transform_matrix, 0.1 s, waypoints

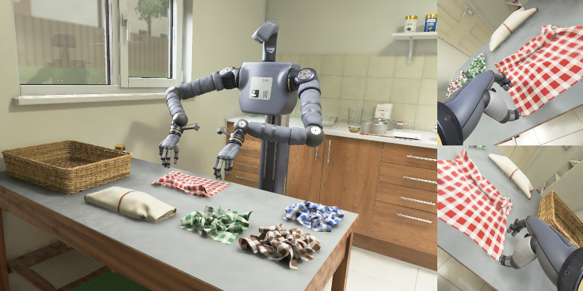R 542 -225 50, 0 1 -100, 98 18 0, 56, tips 15 11 124, 24 82 126, 7 82 126, -10 40 66, -21 39 60. L 527 64 52, 0 0 -100, -100 0 0, 56, tips 15 -12 124, 24 -83 125, 6 -83 126, -10 -40 66, -21 -39 60. Base. Camera 1664 813 463, -81 -55 -21, -57 82 4
right matrix: -0.180 0.984 0.002 0.542 0.984 0.180 0.005 -0.225 0.005 0.003 -1.000 0.050; gripper: 0.056; thumb: 0.015 0.011 0.124; index: 0.024 0.082 0.126; middle: 0.007 0.082 0.126; ring: -0.010 0.040 0.066; little: -0.021 0.039 0.060
left matrix: 0.000 -1.000 0.004 0.527 -1.000 0.000 0.000 0.064 0.000 -0.004 -1.000 0.052; gripper: 0.056; thumb: 0.015 -0.012 0.124; index: 0.024 -0.083 0.125; middle: 0.006 -0.083 0.126; ring: -0.010 -0.040 0.066; little: -0.021 -0.039 0.060
base: 0.000 0.000 0.000

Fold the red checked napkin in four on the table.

right matrix: -0.196 0.981 0.002 0.543 0.981 0.196 0.003 -0.224 0.002 0.003 -1.000 0.049; index: 0.023 0.082 0.125; middle: 0.006 0.081 0.125; ring: -0.010 0.041 0.066
left matrix: -0.010 -1.000 -0.002 0.526 -1.000 0.010 -0.002 0.064 0.002 0.002 -1.000 0.051; gripper: 0.057; middle: 0.005 -0.083 0.126
